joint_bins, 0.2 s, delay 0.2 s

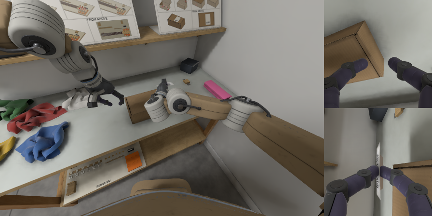R joints 68 1 -78 91 -34 -102 -75, 549 -46 968, 92 -20 -32, -35 -13 -93, 0, tips 0 -6 146, 0 7 147. L joints 122 27 -110 106 -69 11 79, 445 191 962, 24 -9 -97, 1 100 -9, 28, tips 0 22 146, 0 -22 147. Torso joints 446. Base. Head -3 49. Camera 102 -1 1312, 66 -4 -75, -5 -100 0

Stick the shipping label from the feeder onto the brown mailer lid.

128 127 128 128 128 127 128 0 128 128 128 128 128 128 128 129 128 130 128 128 128 55 128 128 128 128 128 128 128 128 128 128 128 128
